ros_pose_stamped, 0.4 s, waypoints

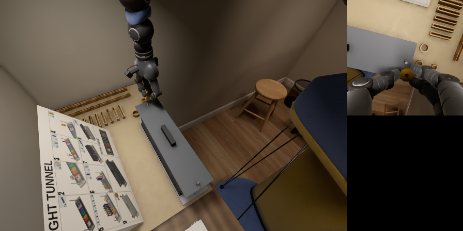R 580 -415 183, 1 0 -100, 54 -84 0, 18, tips 0 -20 176, 15 20 178, -15 20 178. Base. Camera 549 94 663, -9 -62 -78, -99 13 1
pose: {position: {x: 0.5804, y: -0.4148, z: 0.1829}, orientation: {x: 0.960, y: 0.279, z: 0.002, w: 0.002}}
gripper: {position: 0.0177}
thumb: {thumb_x: 0.0000, thumb_y: -0.0203, thumb_z: 0.1758}
index: {index_x: 0.0152, index_y: 0.0201, index_z: 0.1780}
middle: {middle_x: -0.0152, middle_y: 0.0198, middle_z: 0.1776}
base: {forward: 0.0000, left: 0.0000, turn_left: 0.000}

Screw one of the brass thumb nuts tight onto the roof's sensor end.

pose: {position: {x: 0.5849, y: -0.4114, z: 0.1809}, orientation: {x: 0.961, y: 0.277, z: 0.002, w: 0.001}}
gripper: {position: 0.0041}
thumb: {thumb_x: 0.0000, thumb_y: -0.0025, thumb_z: 0.1680}
index: {index_x: 0.0152, index_y: 0.0045, index_z: 0.1725}
middle: {middle_x: -0.0152, middle_y: 0.0068, middle_z: 0.1726}
